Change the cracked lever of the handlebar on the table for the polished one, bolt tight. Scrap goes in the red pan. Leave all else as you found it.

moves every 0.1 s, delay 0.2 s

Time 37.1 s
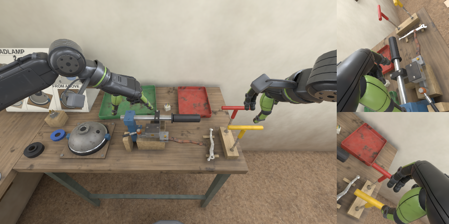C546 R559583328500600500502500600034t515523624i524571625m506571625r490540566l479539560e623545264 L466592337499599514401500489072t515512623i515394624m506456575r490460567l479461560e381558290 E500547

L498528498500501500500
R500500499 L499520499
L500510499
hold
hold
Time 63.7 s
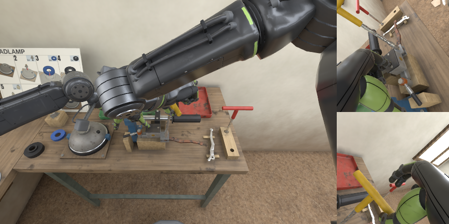C546 R505575331527593526566462565060t515510624i524584625m506584626r490540566l478539559e544509302 L465611336499599513400500493070t515512623i516399625m506456575r490460567l479461560e380566287 E500547

R501500500498503503500t500506500i500494500m500494500e500496497
R500501502496506507500t500513500i500488500m500488500e500493495
R498501503495509510500i500488500m500488500e502494496
R497501504494511512500t500502500i500501500m500501499e503495497
R497502505493511513500t501510498i499496499m500496498r500501498l501500498e505500500
R497502506492511513500t501516497i499492499m500492498r500500497e508506504
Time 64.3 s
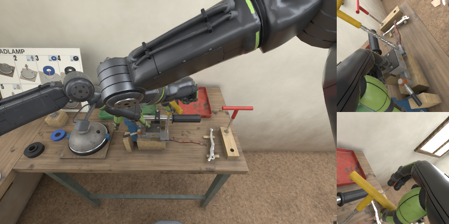C546 R504576332519597518576474560037t515520624i524573625m506573626r490540566l478539559e545507300 L465611336499599513400500493070t515512623i516399625m506456575r490460567l479461560e380566287 E500547

R497502505492512513500t501517496i499490498m500490498r500500497l501500497
R497502505492512513500t501512498i500493499m500493499r500500497
R498502504493511512500t499488503i501504501m500505502r500500502l500500502
R498502503494509510500t499483504r500501503l500500503
R499502502496507508500t499482502l500500502
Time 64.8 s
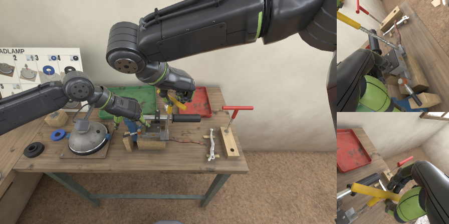C546 R500577335495600501591504541018t515533623i523566624m506567624r490540562l479539557e550511303 L465610336499599513400500493070t515512623i516399625m506456575r490460567l479461560e380565287 E500547

R499501501497505505500t500496500r500500502l500500501
Rt500502499i500501500
R501499499500500501500
R501499499
Rt500501500
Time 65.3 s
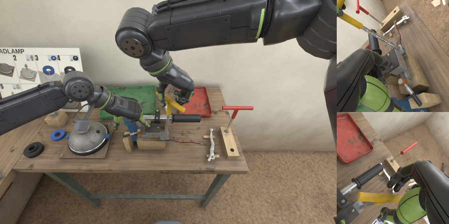C546 R499578336487599497593513534036t515520624i524571625m506572625r490540566l479539559e552513304 L465610336499599513400500493070t515512623i516399625m506456575r490460567l479461560e380565287 E500547

Rt501506500i497497500m498496500
Rt500507501i499495500m498493499
Rt502515497i500493498m499493497
Rt502516496i500493498m500493497
Rt502516496i499493498m500493497
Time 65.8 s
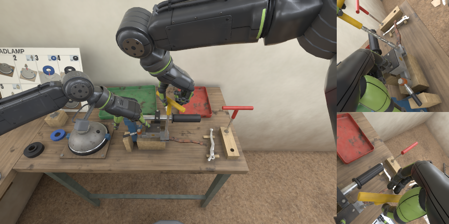C546 R499578336487599497593514534021t516530624i523566625m504565624r490540566l479539559e552513304 L465610336499599513400500493070t515512623i516399625m506456575r490460567l479461560e380565287 E500547

Rt501515495i499493498m500493497
Rt501515495i500493498m500493497
Rt501515494
hold
hold
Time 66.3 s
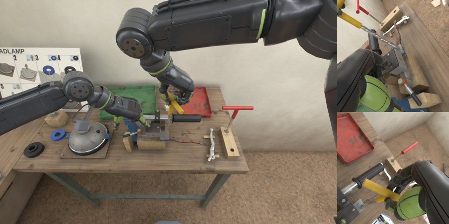C546 R499578336487599497593514534009t517538622i523561623m504563623r490540566l479539559e552513304 L465610336499599513400500493070t515512623i516399625m506456575r490460567l479461560e380565287 E500547

R495498499501488497500i499493497
R488498498503474493500
R486498494504461492500e495492495
R488498492505453493500e508490494
R495498494504450496500e526495497
R500498496501450499500e541503499
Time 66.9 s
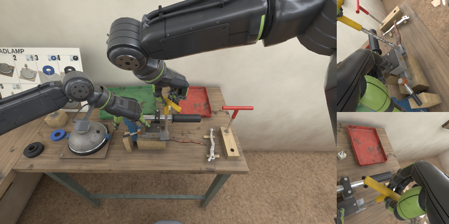C546 R494578335499600499563502577009t517539622i523562623m504562623r490540566l479539559e552510302 L465610336499599513400500493070t515512623i516399625m506456575r490460567l479461560e381565287 E500547

R503499498499449501500e549510498
R503499499499449501500
R502498499500449501500
R502498499500451501500e543522496
R502499499500460501500
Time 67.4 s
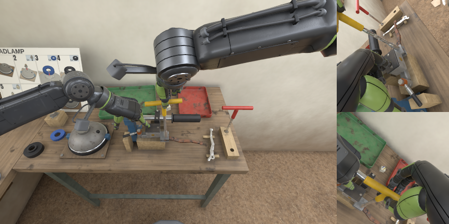C546 R494578334501600500474501597009t517539622i523562623m504562623r490540566l479539559e575516301 L464610336499599513400500493070t515512623i516399625m506456575r490460567l479461560e380565287 E500547

R502498500500471501500
R501497500500484501500
R501495500
R500492499
R500489498
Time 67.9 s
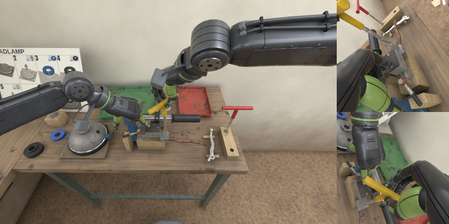C546 R494577334500600500434500575009t517539622i523562623m504562623r490540566l479539559e585522300 L464610336499599513400500493070t515512623i516399625m506456575r490460567l479461560e380565287 E500547

R501488498
R501488499
R501492499
hold
hold
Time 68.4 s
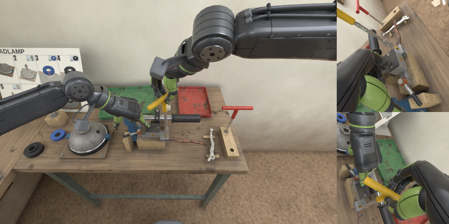C546 R494572334500600500434500575008t517539622i523562623m504562623r490540566l479539559e585521299 L464610336499599513400500493070t515512623i516399625m506456575r490460567l479461560e380565287 E500547

R509498499500504500500 Lt500495501i499505500
R518498497500509501500 Lt500488501i499511500
R527498496500514501500e518496487 Lt500485501
R533499495500517501500e521495484 Lt500487500i500505498
R536499494500518501500e522497483 Lt500488500i500508499
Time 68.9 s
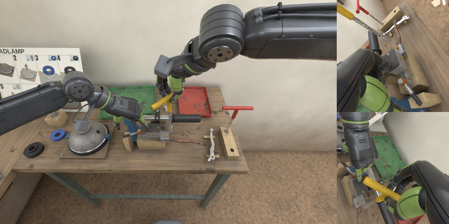C546 R501572333499600500444499583008t517539622i523562623m504562623r490540566l479539559e590520296 L464610336499599513400500493052t515501624i515410626m506456575r490460567l479461560e380565287 E500547

R536498494500518501500e521500483 L501497499t500487500i500512500
R535499495500519501500e520500483 L502490499500499500500t500488500i500513500
R535499495500519501500e519500482 L504482499500498500500t500489500i500512500
R535498495500518501500 L510485499500492500500t500491500i500512500
R535498495500518501500 L517493498500485500500t500492500i500511500
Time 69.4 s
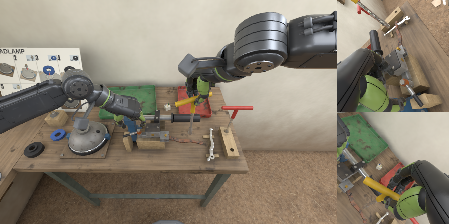C546 R519572331496600501475498597008t517539622i523562623m504562622r490540566l479539559e601519286 L465607336498599513400500491026t515482624i515425625m506456575r490460567l479461560e380564287 E500547

R535498495500518500500 L520498498500482499500t500491500i500505500
R535500495499518500500 L521499498500482499500t500498499i500504499e511497512
R535503494499518501500 L520500497499482499500t501484496i503518495m500500498r500500498l500499498e512496513
R537507494500517501500 L520500497499482499500t500496499i501505499m500500499r500500499l500499500e514499514
R538516494500514500500 L520500498500482499500t501485496i502513496m500500498r500500498l500499498
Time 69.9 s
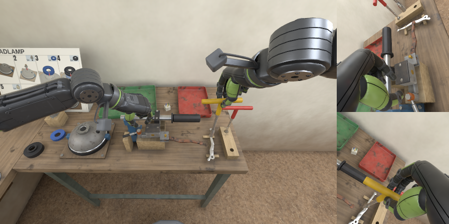C546 R538573328495600502509499600008t517539622i523562623m504562622r490540566l479539559e611523276 L475605335495599511408500461007t515470623i516440624m506456574r490460566l479461559e385562293 E500547

R539524494500511500500 L521500498500482499500t500503501i499495502m500500501r500500501l500500501
R537527494500509500500 L521500498499481500500t501493498i501505498m500500499r500500498l500500499
R532525495500507500500e516521478 L521499497499481500500t499508503i498489503m500500501r500500501l500501501
R519521497500504500500 L520499497500482499500m500500501
R507515498500502500500 L518501498500483499500
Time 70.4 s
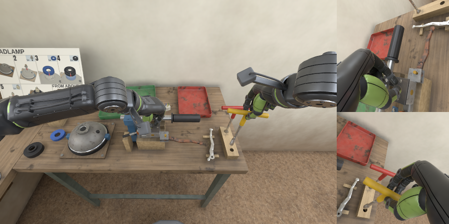C546 R559586325494600503530499595008t517539622i523562623m504562622r490540566l479539559e621534264 L487606334492599508429500430001t516465623i516442624m506456573r490460565l478461559e395564302 E500547

R501508498 L514506498500486499500
L510511499500489499500
L505515499500494500500
L501516498
L499510498
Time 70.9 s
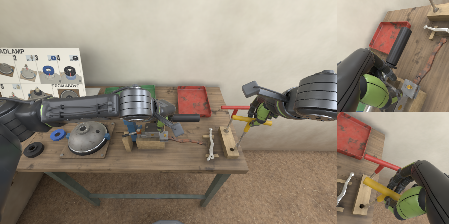C546 R560590325494600503531499595008t517539622i523562623m504562622r490540566l479539559e622537263 L493611334491599506444500417008t515469625i515437625m506456574r490460566l478461559e406568307 E500547

hold
hold
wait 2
R498498500 L498499499
R497498500 L497499499
hold
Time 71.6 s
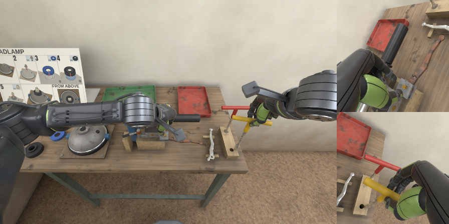C546 R560590325494600503531499595008t517539622i523562623m504562622r490540566l479539559e622537263 L492613334491599506443500418008t515469625i515437625m506456574r490460566l478461559e406570307 E500547

hold
hold
R497500499500500502500
R496501499500500503500
hold
R498499499500500501500
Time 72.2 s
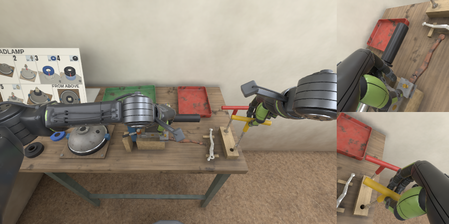C546 R559590326492600503531500595008t517539622i523562623m504562622r490540566l479539559e622537263 L492613334491599506443500418008t515469625i515437625m506456574r490460566l478461559e405570306 E500547

hold
hold
hold
R499499499
R499500500
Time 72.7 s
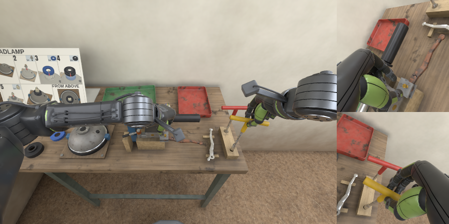C546 R558590326491600502531501595008t517539622i523562623m504562622r490540566l479539559e622537263 L492613334491599506443500418008t515469625i515437625m506456574r490460566l478461559e405570306 E500547

R499502500
R499503500
R499504499
R499504499
R499504499
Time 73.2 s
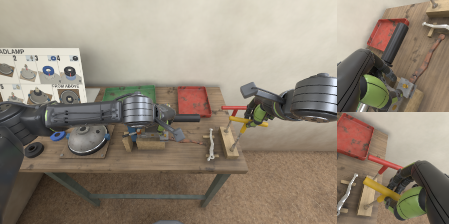C546 R558592326491600502531501595008t517539622i523562623m504562622r490540566l479539559e622538264 L492613334491599506443500418008t515469625i515437625m506456574r490460566l478461559e405570306 E500547

R499504499
R499504499
R499502499
R499500499
hold
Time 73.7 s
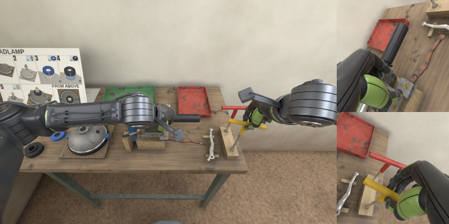C546 R558595326491600502531501595008t517539622i523562623m504562622r490540566l479539559e622539264 L492613334491599506443500418008t515469625i515437625m506456574r490460566l478461559e405570306 E500547

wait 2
R499499499
R499501499
R499502498
R499503498
R499504499
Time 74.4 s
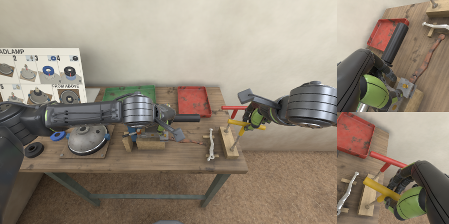C546 R558596326491600502531501595008t517539622i523562623m504562622r490540566l479539559e622539264 L492613334491599506443500418008t515469625i515437625m506456574r490460566l478461559e405570306 E500547

R499504499
R499504499
R499503499
R499501499
hold
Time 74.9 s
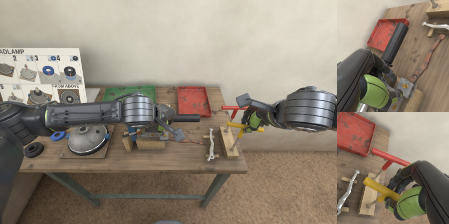C546 R558599326491600502531501595008t517539622i523562623m504562622r490540566l479539559e622540265 L492613334491599506443500418008t515469625i515437625m506456574r490460566l478461559e405570306 E500547

hold
R499498501499500500500 L499502499
R499498504498500500500 L499505499
R499498506496500500500 L499508499
R499499507495500500500 L500510499
R499499506496500500500 L500510499
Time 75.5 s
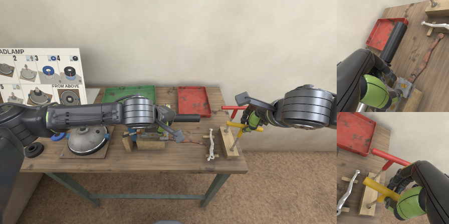C546 R558599327491600499531504595008t517539622i523562623m504562622r490540566l479539559e621540266 L492615334491599506443500418008t515469625i515437625m506456574r490460566l478461559e405571306 E500547

R499498503e497494504 L499509499
R499498501499500500500 L499506499
L499503499
hold
L499500499
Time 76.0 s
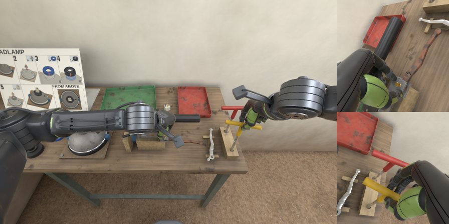C546 R558600329490599494531508595008t517539622i522562623m504562622r490540566l479539559e620538269 L493620333491599506443500418008t515469625i515437625m506456574r490460566l478461559e405574305 E500547

hold
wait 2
Rt500507498i500496499m500497499 Lt500494500i500505500
Rt500501500i500499500m500499500
Rt500498500i500502500m500502500 Lt500494500i501505500
Rt500497500i500504500m500504500 Lt500495500i501505500
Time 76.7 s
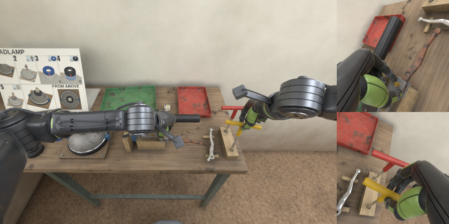C546 R558600329490599495531508595010t517537623i523562623m504562623r490540566l479539559e620538269 L492620333491599506443500418002t515465625i516440626m506456574r490460566l478461559e405574305 E500547

Rt500490501i500508501m500508501 Lt500495500i501505500
Rt499487501m501506502 Lt500498499i500503499
Ri501503502m502504502 Lt501492497i501508497m500500498r500500499l501499499
Rt499495501i501501501 Lt501487495i502513495m500500497r500500497l501500497
Rt499498501i501501501 Lt502486494i503514494m500500497l501500497
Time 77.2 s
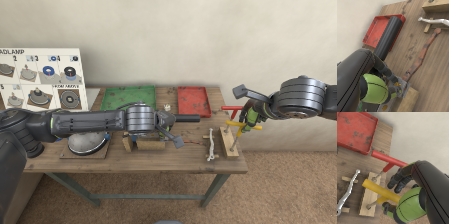C546 R559600329490599495531508595032t516524624i523570625m505570625r490540566l479539559e620538268 L492620333491599506443500418000t515462624i516443626m506456573r490460565l479461559e405574305 E500547

Rm501501500 Lt502486495i503515494m500500497r500500497l501500497
Lm500500497r500500497
Lm500500497r500500497l500500498
Lm500500497r500500497l500500498
Rt500501500i500499500m500499501 L500498499
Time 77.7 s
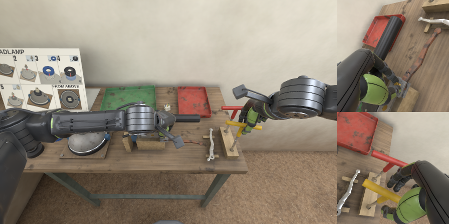C546 R559600329490599495531508595034t515522625i524571626m506571625r490540566l479539559e620538268 L492620333491599506443500418000t515461624i517444625m506456569r490460561l479461555e405574305 E500547

L500495499m500500497r500499497l500499498
Rm500499500 L499492499
L499490499m500500497
R499493499 L499488499m500499498r500499499l500499499
R498482499 L499486499
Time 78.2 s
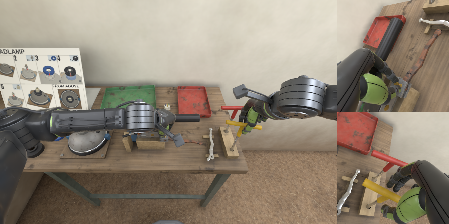C546 R559599329490599494531508595032t515523625i524570626m506570625r490540566l479539559e620538268 L493617333491599506443500418000t515461624i517444625m506456564r490459557l479460552e405573306 E500547

R490477500 L499482499e499488503
R475482500 L499477499t503486495m500500499r499499499l500499499e500484504
R460489502 L493474498500501500500
R452495502 L482475495500502500500
R449501501500500499500e460482542 L468482493500504500500
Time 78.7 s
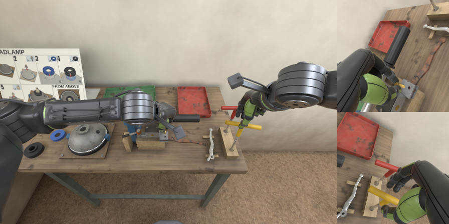C546 R549592330490599495531508595032t515523625i524570626m506570625r490540566l479539559e614532276 L492608333491599506443500418000t515461624i517444625m506455563r490458556l478458551e404566307 E500547

R450507501500500497500e455485542 L456492490500506500500
R452514501501500496500e450491541 L450499488500507500500
R454520500501500494500 L449501487500507500500
R456525500501500492500 L452501488500507500500
R457527501501500492500 L457501490500506500500
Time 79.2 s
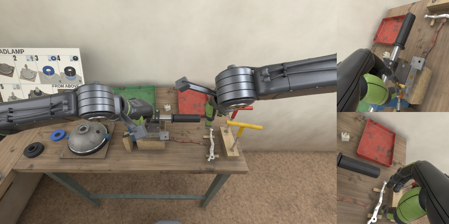C546 R524597332497600495531506595032t515523625i524570626m506570625r490540566l479539559e590525298 L470604329492599507435500424000t516461624i517444625m506455562r490458556l478458551e383563291 E500547

R460526501501500492500e440510525 L466501492499505500500
R464524501501500493500e443510518 L475500493499504501500
R471518500501500494500 L486499495
R480513500500500496500 L495499498500501500500
R489508500500500498500
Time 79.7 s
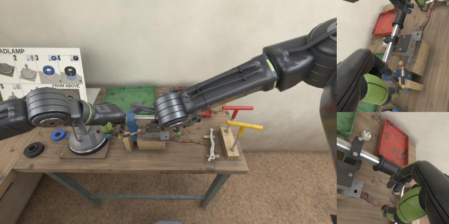C546 R504610333512599496532500595032t515523625i524570626m506570625r490540566l479539559e560531311 L453604325493599507429500430000t516461624i517444625m506455562r490458556l478458551e371560273 E500547

hold
hold
hold
R500499499
R500499499
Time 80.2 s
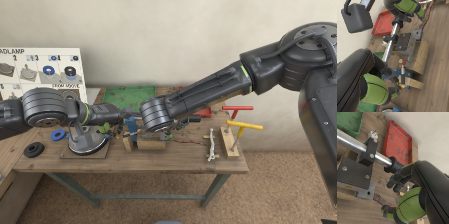C546 R501613333514599495532500595032t515523625i524570626m506570625r490540566l479539559e555532312 L453604325493600507428500430000t516461624i517444625m506455562r490458556l478458551e370560272 E500547

L501499499
hold
hold
R503499499 L503499499
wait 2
R501499499
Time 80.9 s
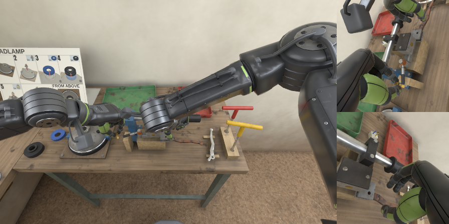C546 R501613333513599496532500595032t515523625i524570626m506570625r490540566l479539559e556532312 L453604325493600507428500430000t516461624i517444625m506455562r490458556l478458551e370560273 E500547

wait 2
R501503499
R501507500 Lt503486495i501514495r500499500
R501512501500501500500
R502515501500502500500
R502515500
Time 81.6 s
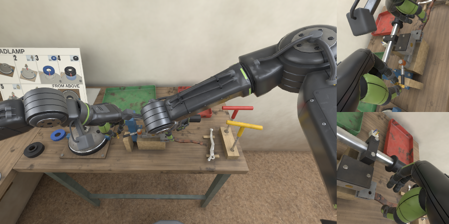C546 R501616334513599495533500594032t515523625i524570626m506570625r490540566l479539559e555535313 L453604325493600507428500430000t516461624i516444625m507455562r490457556l478458551e370560273 E500547

R502513500
R502510499
R502507499e502510502
hold
R501500499
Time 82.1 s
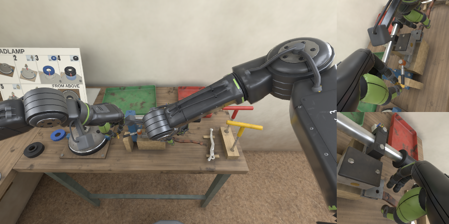C546 R502623334514599495534500594032t515523625i524570626m506570625r490540566l479539559e555540314 L453604325493600507428500430000t517462624i516444626m507455562r490457556l478458551e370560273 E500547

hold
hold
Rt500505500i500494500m500495500
Rt500506500
Ri500494500m500495500
Rt500505500i500494500m500495500
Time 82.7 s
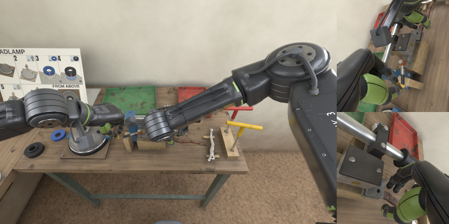C546 R502623334514599495534500594024t515527625i524566626m506566625r490540566l479539559e555541314 L453605325493600507428500430000t517462624i516444626m507455562r490457556l478458551e370560273 E500547

Rt500505500i500494500m500495500 Lt501486495
Rt500505500i500494500m500495500
Rt499505500i500494500m500495500
Rt499500500i500499500m500495500
Ri499499499m500495500
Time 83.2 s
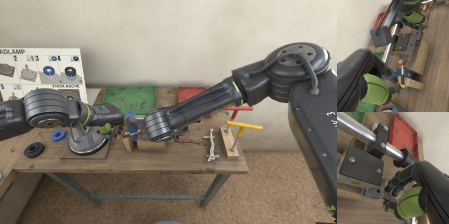C546 R502623334514599495534500594011t515533625i524559626m506559625r490540566l479539559e555541314 L453605325493600507428500430000t516462624i516444626m507455562r490457556l478458551e370560273 E500547

Rt501509497i499493498m500497498r500500499
Rt502518494i498490497m500496497r500500497l500500498
Rt502524491i498488496m499493495
Rt502523492m499492496r500500497l501500497 Lt500486495i503515494
Rt502521492r500500497
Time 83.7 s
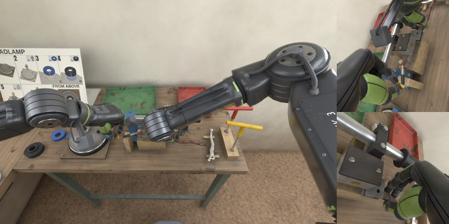C546 R502623334514599495534500594008t515534624i524557626m506557625r490540564l479539558e555541314 L453605325493600507428500430000t516461624i516444626m507455562r490457556l478458551e370560273 E500547

Rr500500497l501501498
Rr500500497l500500498
hold
Rr500500497l500500498
R505499499
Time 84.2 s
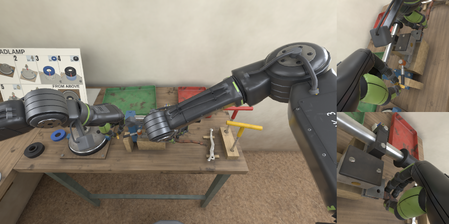C546 R502623334513599495534500594008t515534624i525557626m506557625r491540560l479540554e555541314 L453605325493600507428500430000t515461624i517444626m507455562r490457556l478458551e370560273 E500547

R509499498
R514499496t503521493i497488495r499501499l500501498
R517499496
R516498496 Lt503486495
R513496497r500501499l500501499e513502498
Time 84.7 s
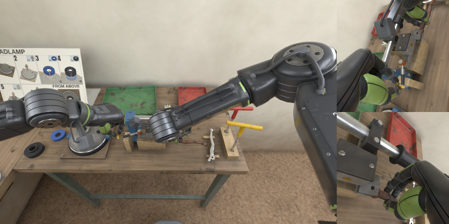C546 R507623333513599495534500594008t515534624i525556626m506557625r490541557l478541552e560541313 L453605325493600507428500430000t515461624i517444626m507455562r490457556l478458551e370560273 E500547

R508486499e515503498
R503474502
R501464507r500502499
R502460513
R504468523500498500500
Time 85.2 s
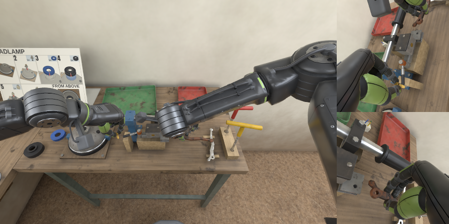C546 R510613334513599495534500594008t515534625i525556626m506558625r490542556l478542551e566537312 L453604325493600507428500430000t515461624i517444626m507455562r490457556l478458551e370560273 E500547

R505480533500495500500
R507492542500493500500e509497497
R508498548501492500500e506502499
R508502546501491500500e506507500
R508505541501489500500e505510501
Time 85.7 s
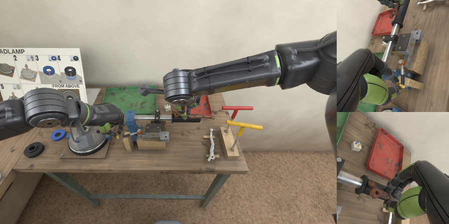C546 R513604353514599496525500597008t515534625i525556626m506558625r490543556l478542551e571533310 L453604325493600507428500430000t515461624i517444626m507455562r490457556l478458551e370560273 E500547

R510507534501486500500e508510500
R510509528501483500500e511510499 Lt503486495
R511512524501482500500e513511498
R511512523501482500500
R511513523501482500500
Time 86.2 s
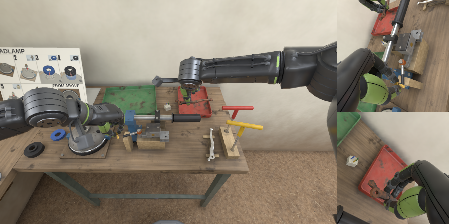C546 R518608371515599500499500600008t515534625i525556626m506558625r490543556l478542551e575538309 L453604325493600507428500430000t516462624i517444626m507455562r490457556l478458551e370560273 E500547

R510512523501481500500
R510512522501481500500
R510512522501482500500
R510512522500482500500
R510513522500482500500t504521492
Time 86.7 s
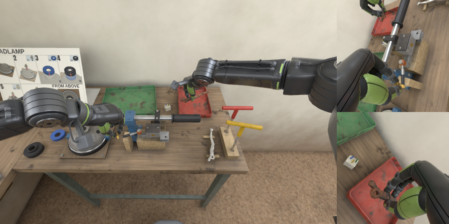C546 R523615384515599506465499594008t515534625i525556626m506558625r490543556l478542551e579545309 L453604325493600507428500430000t516462624i517444625m507455562r490457556l478458551e370560273 E500547

R507519516501487500500
R505525509501492500500e493517503
R502524503
R501518500
R500511498
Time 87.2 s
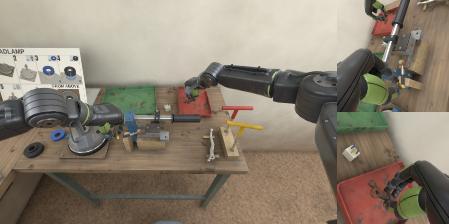C546 R526628392513599509447499585008t515534624i525557626m506558625r490543556l478542551e576555310 L453605325493600507428500430000t516462624i517444625m507455562r490457556l478458551e370560272 E500547

hold
hold
hold
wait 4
R498503500
R496509501500501500500
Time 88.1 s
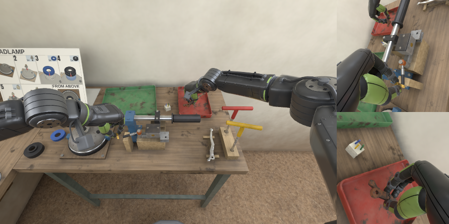C546 R526630392514599509447499585008t515534624i525557626m506558625r490543556l478542551e576556310 L453605325493600507428500430000t516462624i517444625m507455562r490457556l478458551e370560272 E500547

R494515501500502500500
R495517502
R497514501501501500500
R499508500 Lt503486495
R501503499
